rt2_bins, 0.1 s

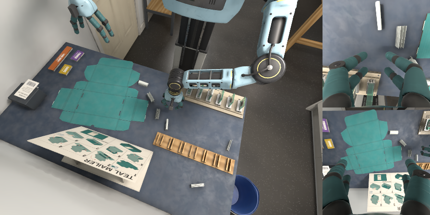R 333 -341 410, 0 0 -100, 0 100 0, 112, tips 19 -66 131, 19 66 131, -19 66 131, -19 -66 131. L 357 15 92, -1 0 -100, 13 -99 -1, 34, tips 19 25 131, 19 -25 131, -19 -26 131, -19 26 131. Base. Camera 736 78 830, -41 -14 -90, -35 94 2

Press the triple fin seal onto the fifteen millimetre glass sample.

0 128 128 128 128 128 128 0 128 128 128 128 128 128 128 128 128 128 128 128 137 117 124 129 128 130 176 128 128 128 128 128 128 128 128 128 128 128 128 128 128 128
